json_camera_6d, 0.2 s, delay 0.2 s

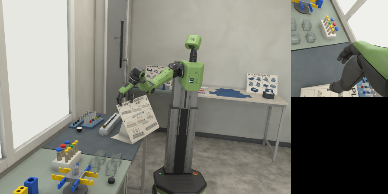R -133 38 1753, -1 91 41, -89 18 -42, 65, tips 15 7 124, 24 87 126, 7 87 125, -10 40 66. Base. Camera 803, 6 -97 -25
{"arm": {"position": [-0.133, 0.038, 1.753], "rotation": [0.456, 0.364, -0.812, -0.890, 0.180, -0.419], "gripper": 0.065, "thumb": [0.015, 0.007, 0.124], "index": [0.024, 0.087, 0.126], "middle": [0.007, 0.087, 0.125], "ring": [-0.010, 0.040, 0.066]}, "base": [0.000, 0.000, 0.000]}

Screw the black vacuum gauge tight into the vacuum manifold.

{"arm": {"position": [-0.133, 0.037, 1.753], "rotation": [0.454, 0.366, -0.812, -0.891, 0.179, -0.418], "gripper": 0.064, "thumb": [0.015, 0.007, 0.124], "index": [0.024, 0.087, 0.125], "middle": [0.007, 0.087, 0.126], "ring": [-0.010, 0.040, 0.066]}, "base": [0.002, 0.000, -0.011]}
